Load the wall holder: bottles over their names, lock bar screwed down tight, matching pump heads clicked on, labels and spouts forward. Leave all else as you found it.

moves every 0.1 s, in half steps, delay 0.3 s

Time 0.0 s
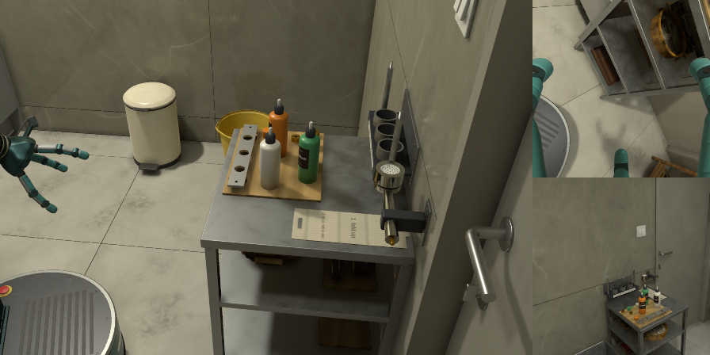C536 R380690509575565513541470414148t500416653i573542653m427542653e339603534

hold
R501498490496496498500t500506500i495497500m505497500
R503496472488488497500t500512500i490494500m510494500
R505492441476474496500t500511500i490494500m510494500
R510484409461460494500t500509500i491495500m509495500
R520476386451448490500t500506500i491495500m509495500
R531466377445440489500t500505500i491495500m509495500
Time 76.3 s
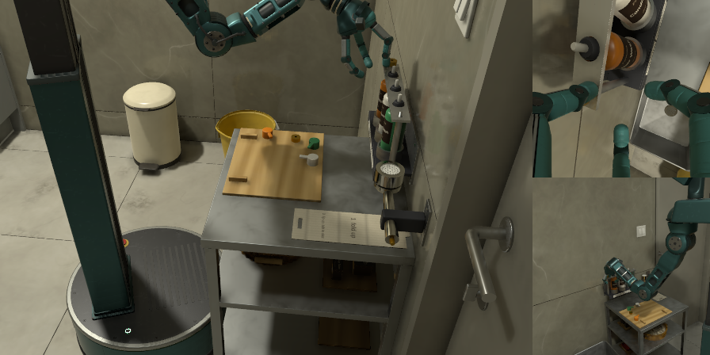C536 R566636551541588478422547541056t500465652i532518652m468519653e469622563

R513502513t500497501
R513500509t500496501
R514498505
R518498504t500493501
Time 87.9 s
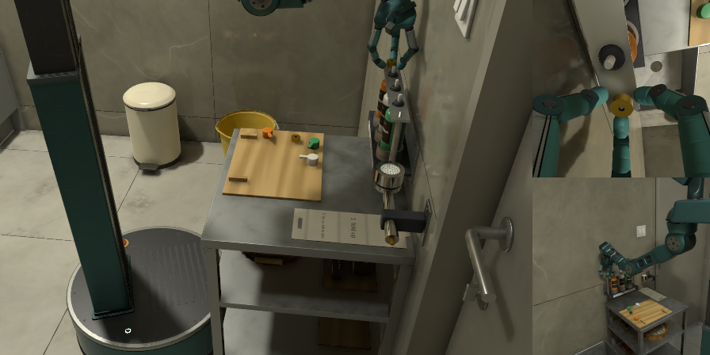C536 R578632549509600502434504575030t500475653i521512652m481511653e498595559

Rt500522490i475485484m525486483
Rt500532481i462478469m537479467
Rt500529481i459476464m538478464
hold
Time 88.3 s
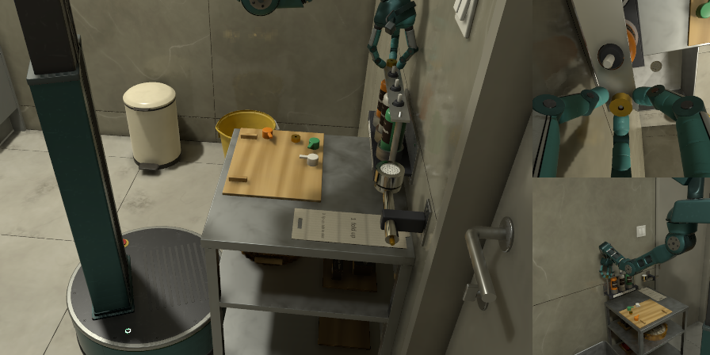C536 R578632549509600502434504575024t500479651i520511653m485509652e498595559

R502498498500502498500
R502498498500518496500
R502498500500538496500
R502498500500560496500
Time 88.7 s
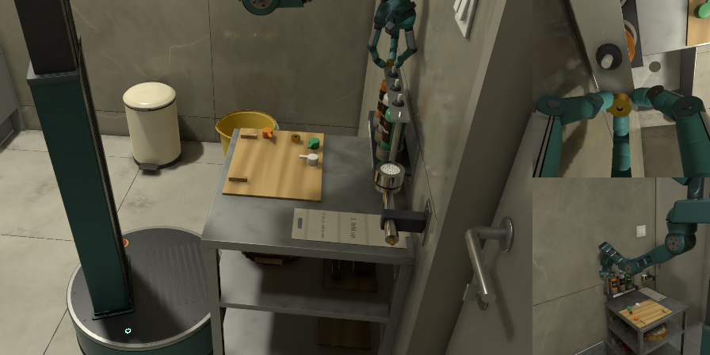C536 R578633549508600502434504575020t500482650i519511652m486508651e498594559

R502498500500572496500
R500498500498566496500
R502498502500552496500
R503500506500532496500t500524485i461478466m541477464
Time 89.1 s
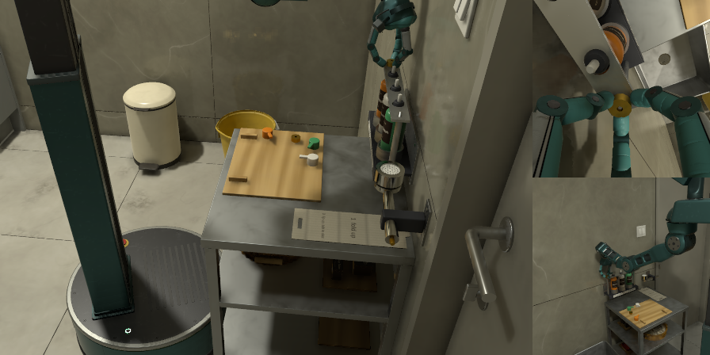C536 R578633549509600499462504593019t500483649i517510651m486508651e501590561

R505500508
Rt500521486i461479465m543476463
R507500507502504498500t500520487i460479465m543476463
Ri460480465m543477463
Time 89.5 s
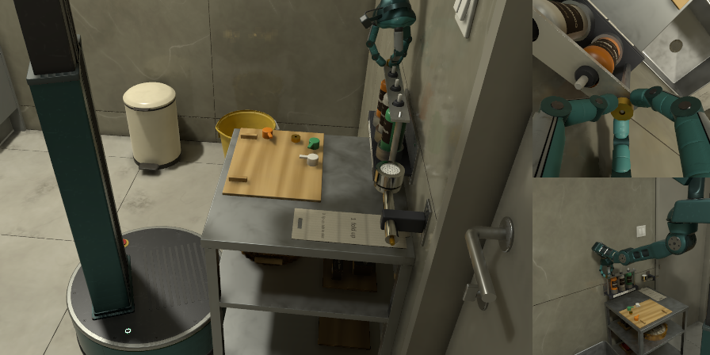C536 R577632548508600495492506600019t500487648i517510652m482511652e505579563

Ri460480465m543477463
Rt500516491i467484476m535481475
Rt500505497i487494494m514493494
R505500508502500496500t500499500i501500500m500500501
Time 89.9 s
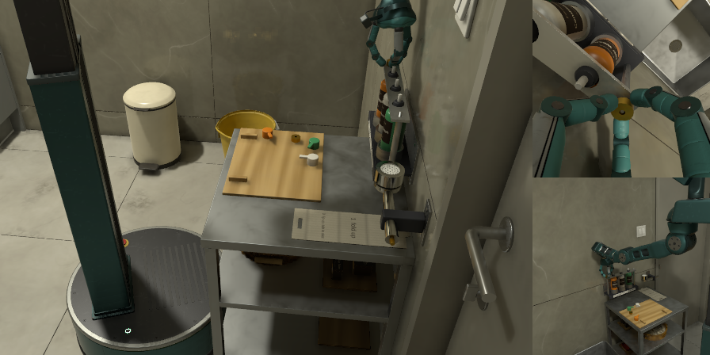C536 R577632548507600495492505600019t500487648i517510652m482511652e506578563

R505500508502484496500t500499500i501501500m499500500
R505500508500462498500
R503502506500440500500
R500502504500428500500
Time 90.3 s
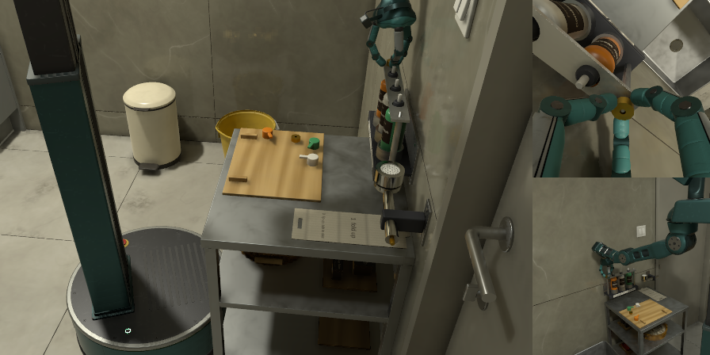C536 R577632548509600496490505599022t500486649i518510652m481511653e505579563

R500502504500432500500t500504498
R500502504500446500500
R500500504500470500500t500505497
hold
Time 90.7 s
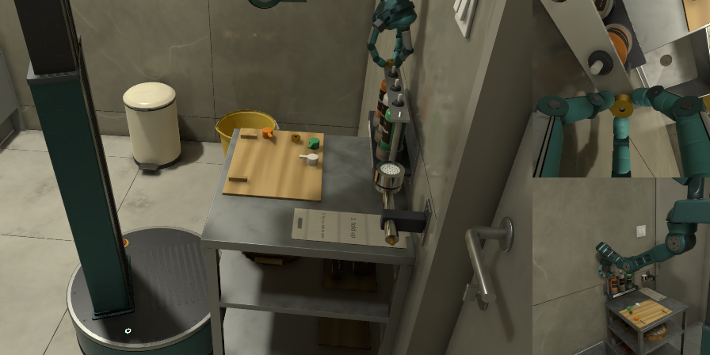C536 R578632548510600499449506586024t500483650i519511652m481511652e500591561

Rt500506497i498499499
Rt500506497
Rt500495503i499500500m502499500
Rt500493503m504498500
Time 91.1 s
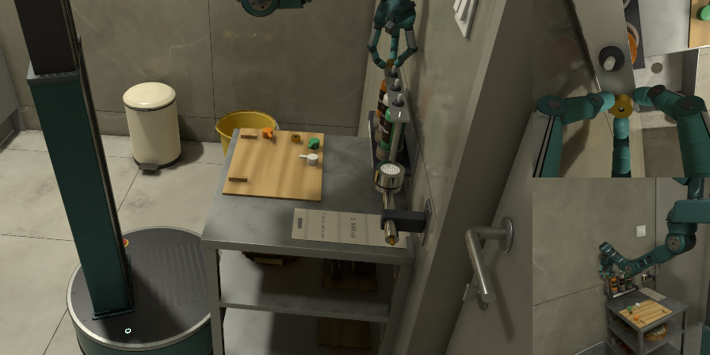C536 R578632548509600501434505575025t500483649i520512652m481511652e498595559

hold
Rm504498500
Rm504497500
Rm504497500
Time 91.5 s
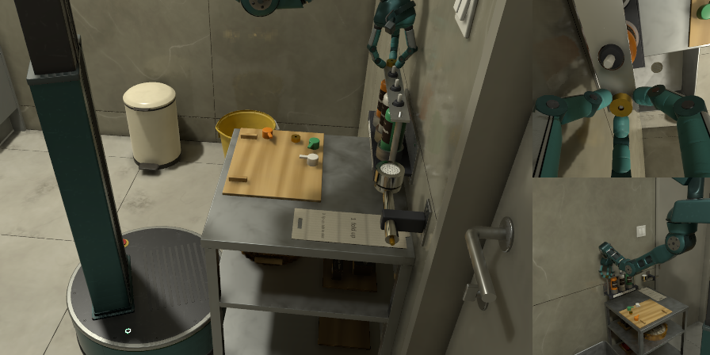C536 R578632549510600501434505575027t500478652i520512653m483510652e498595559

Rt500506498i491495496m509495495
Rt500520491i475485485m525486483
Rt500530482i462478470m537479467
Rt500531480i459476464m539478463
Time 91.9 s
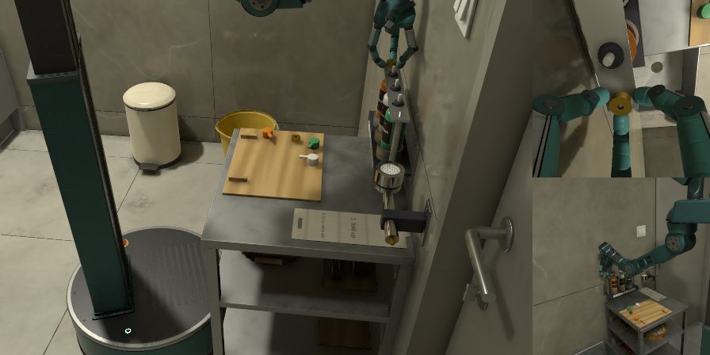C536 R578632549510600501434506575026t500477652i520512653m485509653e497595559

R502500496502502498500
R502500496502518498500t500530481
R502500498500540498500
R502500498500562498500
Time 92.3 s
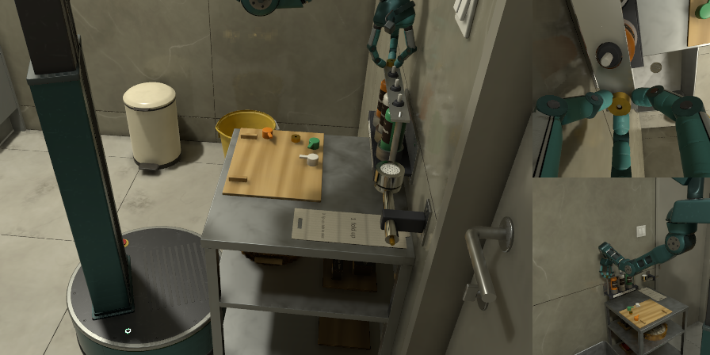C536 R578632549509600501434505575020t500481650i519511652m487507652e498595559

R502500498500574498500
R500500496500568498500
R500500496500554496500
R502500498500534496500
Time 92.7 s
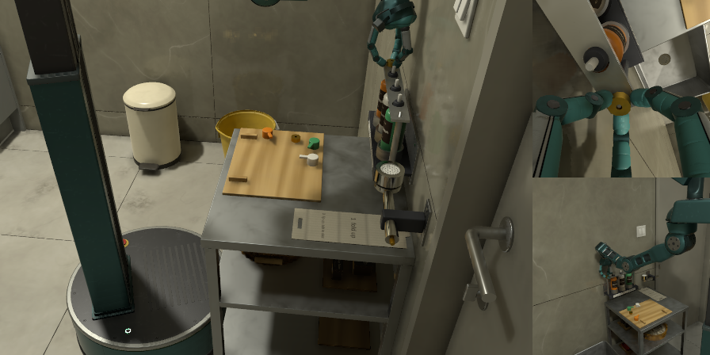C536 R578633549509600499462504592019t500481650i517510652m487507651e500590561

R502500498
hold
hold
Rt500516492i477487486m523487485
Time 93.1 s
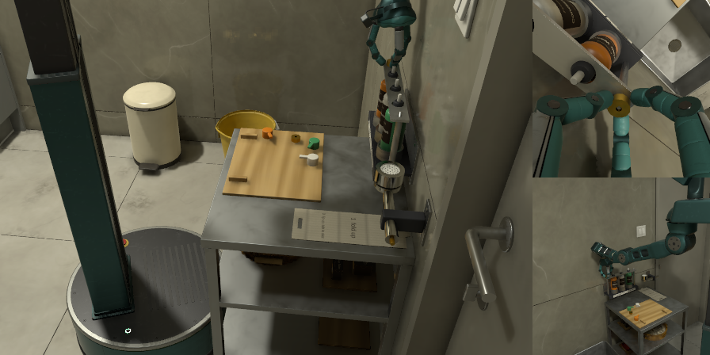C536 R577632549508600496491505599021t500481650i518510652m485509652e506579563

Rt500499500i499500500m501500500
Ri501500500m499500500
Rt500499500i501501500
R502502498500494498500
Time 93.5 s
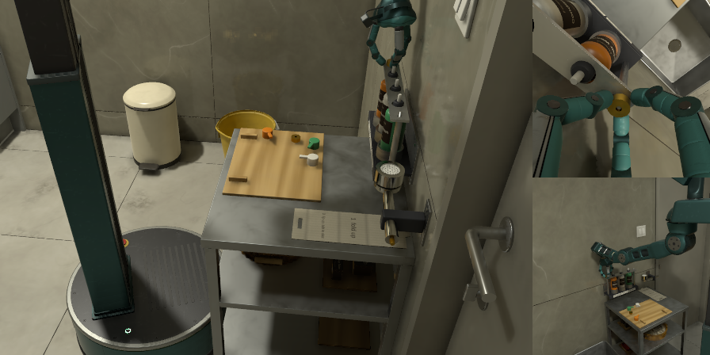C536 R577632549508600496491505599021t500481650i518510652m485509652e506579563

R500500498500478500500
R500500500500460500500
R500502500500444500500t500501500
R498500498500442500500t500502500
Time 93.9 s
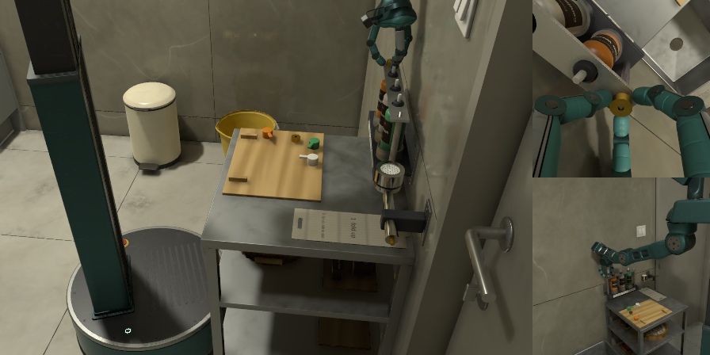C536 R578632549509599496488505599025t500480651i520511653m483510653e505580563

R498500498500452500500
R500500500500468498500
R500500500500484498500
R500500502500496500500t500501499
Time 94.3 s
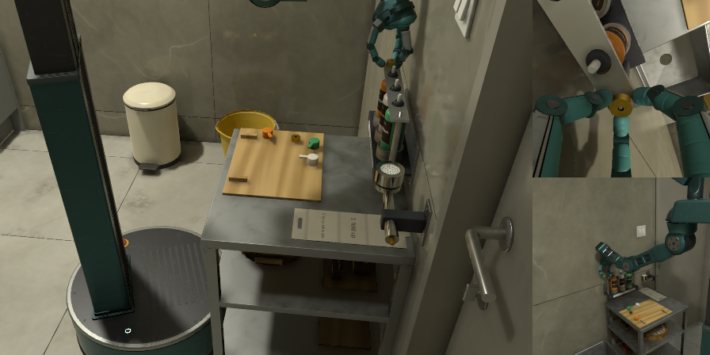C536 R578632549510600499452505588024t500481651i520511652m483510653e500591561

hold
Rt500502499m502499499
Rt500497502i496498500m501500500
Rt500496502
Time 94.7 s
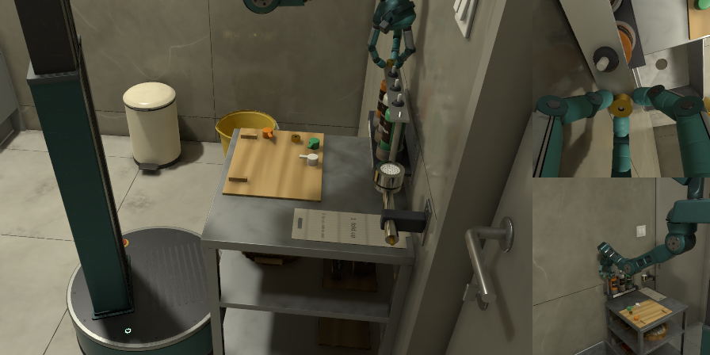C536 R578632549510600500443505582024t500481651i519511652m483510653e498594560

Ri496497500
Rt500499500i499499499
Rt500514494i483490490m517490490
Rt500527486i468482476m532482476
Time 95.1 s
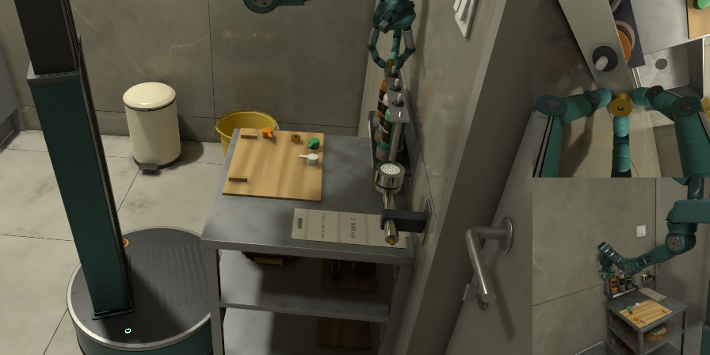C536 R578632549510600500443505582025t500478652i518511653m483510653e498594560

Rt500533479i459476463m540477463
Ri459476463
R502500500500508498500m539478464
R502500500500522498500
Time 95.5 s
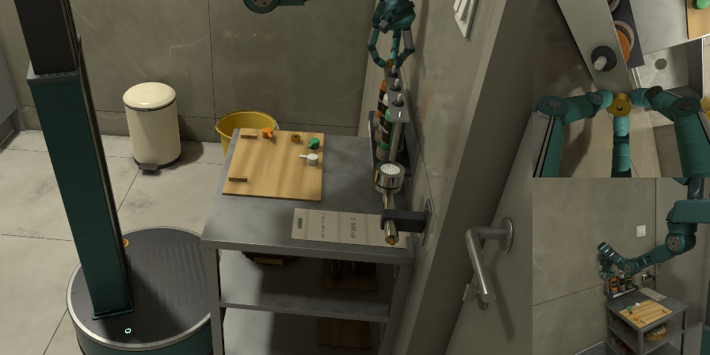C536 R577632549509600500443505582021t500481651i517510652m485508651e498594560

R502500500500540498500
R502500502500554498500t500528482i461478466m537479467
R504500500500558496500m538479467
R506500501502552496500t500530480i462478464m540478464
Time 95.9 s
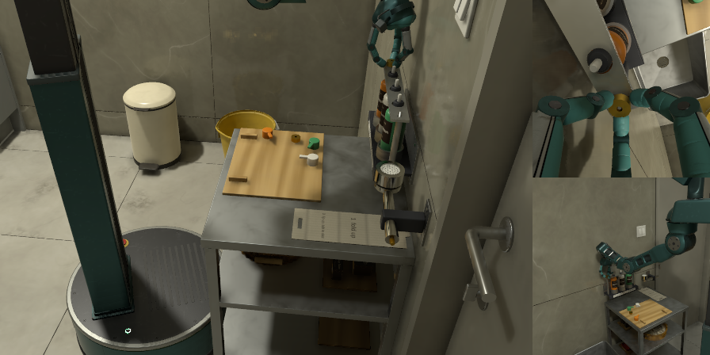C536 R577632549509600499453505588019t500482650i516509652m485508651e500592561

R508498501502538496500t500528482i462479465
Ri462479465m543476463
hold
Rt500526483i462480465
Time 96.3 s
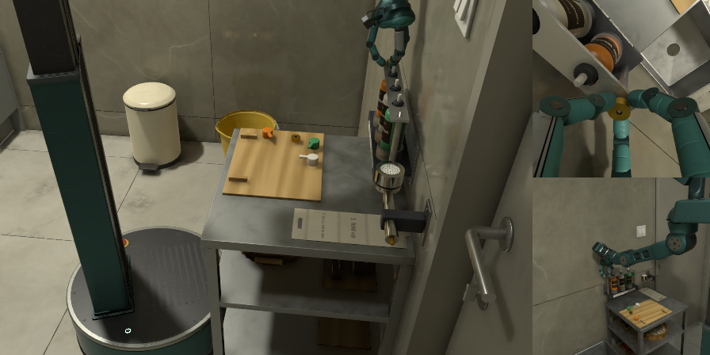C536 R576633548508600496487505599019t500485649i514508652m481511652e504582563

Ri462480465
Rt500514493i478489486m526486486
Rt500500499i500500499m501500500
R511500505t500499500i501500500m500500501
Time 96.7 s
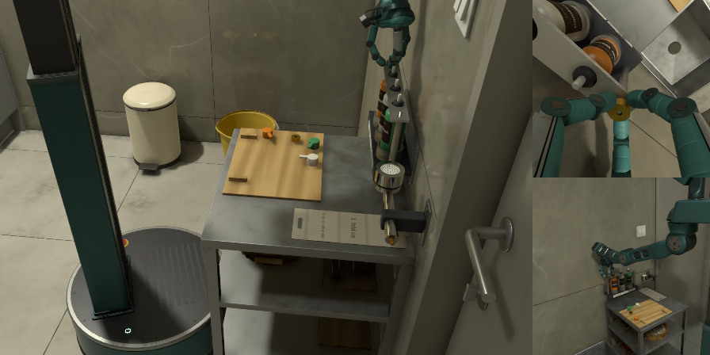C536 R576632548507600495489506599019t500485649i514508652m481511652e505580563

Rt500498500i501501500m499500500
R507502507502506498500i500500499
R505502508
R503502508502492498500t500501500i498499499
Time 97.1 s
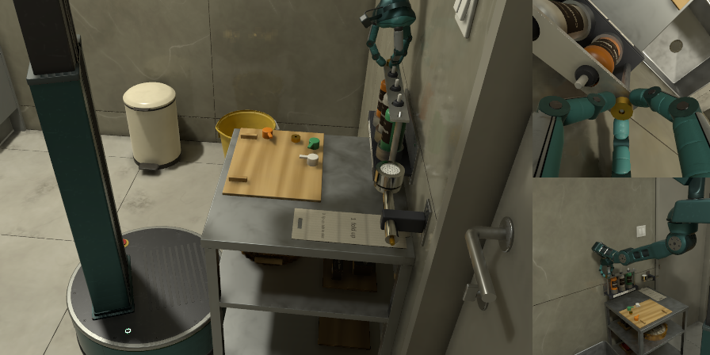C536 R577632548508600495491506599023t500484649i517510653m479512653e505580563

R503502508502472500500t500501500i497498499
R502502504500450500500
R500502500500432500500
R500502500500428500500i496498499
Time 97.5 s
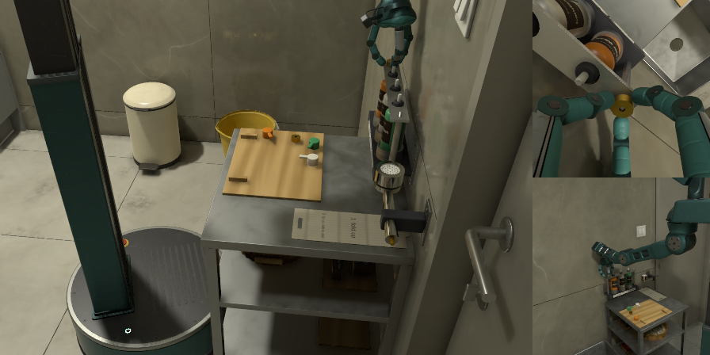C536 R578632549509599496487505599025t500483650i519511653m479512653e505580563

R502502500500438500500i497498499
R502502502500460498500t500503498i497498498
R502502504500482498500t500504498
hold
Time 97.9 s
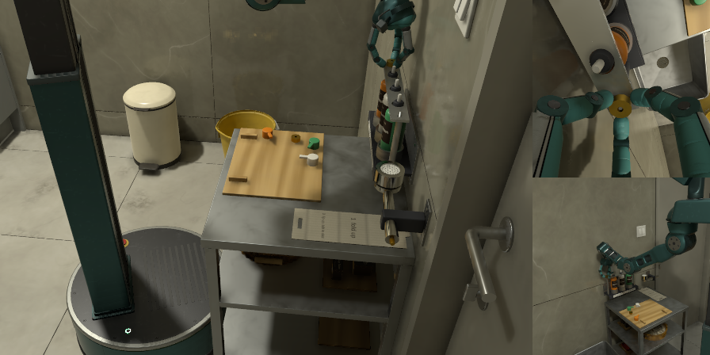C536 R577632548509600500444505582025t500481651i518510653m479512653e499592561

Rt500505498i494497498
Rt500506497i493496497
Rt500496502i498499500m505497500
Ri499500500
